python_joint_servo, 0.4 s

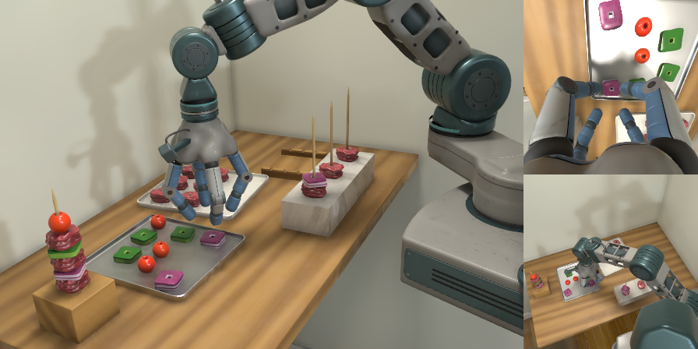R joints 27 -85 37 80 0 64 83, 446 311 75, -1 -1 -100, 91 -42 0, 52, tips 0 -36 157, 35 0 157, 0 35 157, -35 0 157. Torso joints 511. Base. Camera -252 828 507, 68 -62 -40, -69 -72 -5
arm.servo_j([0.473, -1.488, 0.639, 1.400, -0.006, 1.114, 1.457])
arm.gripper.move(0.052)
arm.move_thumb(0.000, -0.036, 0.157)
arm.move_index(0.035, 0.000, 0.157)
arm.move_middle(0.000, 0.035, 0.157)
arm.move_ring(-0.035, 0.000, 0.157)
torso.move(0.511)
base.move(0.000, 0.000, 0.000)

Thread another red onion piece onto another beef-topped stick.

arm.servo_j([0.480, -1.495, 0.657, 1.415, -0.006, 1.072, 1.473])
arm.move_middle(0.000, 0.036, 0.158)
arm.move_ring(-0.036, 0.000, 0.157)
base.move(0.000, 0.000, -0.001)
